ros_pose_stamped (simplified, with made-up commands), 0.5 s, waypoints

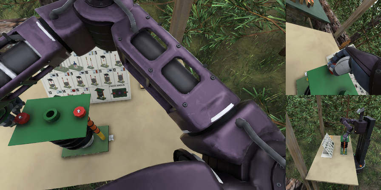R 373 245 288, 0 0 -100, 92 39 1, 0, tips 23 39 99, 19 46 104, 6 57 105, -9 36 47, -18 35 42. Base. Camera 116 -21 630, 51 -21 -84, -37 -93 0
pose: {position: {x: 0.3734, y: 0.2453, z: 0.2876}, orientation: {x: 0.554, y: 0.833, z: 0.003, w: 0.001}}
gripper: {position: 0.0000}
thumb: {thumb_x: 0.0229, thumb_y: 0.0391, thumb_z: 0.0991}
index: {index_x: 0.0191, index_y: 0.0465, index_z: 0.1036}
middle: {middle_x: 0.0058, middle_y: 0.0567, middle_z: 0.1052}
ring: {ring_x: -0.0086, ring_y: 0.0359, ring_z: 0.0466}
little: {little_x: -0.0183, little_y: 0.0351, little_z: 0.0425}
base: {forward: 0.0000, left: 0.0000, turn_left: 0.000}

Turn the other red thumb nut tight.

pose: {position: {x: 0.3737, y: 0.2525, z: 0.2955}, orientation: {x: 0.558, y: 0.830, z: 0.000, w: 0.003}}
gripper: {position: 0.0070}
thumb: {thumb_x: 0.0131, thumb_y: 0.0290, thumb_z: 0.1031}
index: {index_x: 0.0196, index_y: 0.0478, index_z: 0.1038}
middle: {middle_x: 0.0052, middle_y: 0.0495, middle_z: 0.1037}
ring: {ring_x: -0.0086, ring_y: 0.0359, ring_z: 0.0481}
little: {little_x: -0.0183, little_y: 0.0346, little_z: 0.0440}
base: {forward: -0.0001, left: -0.0003, turn_left: -0.001}
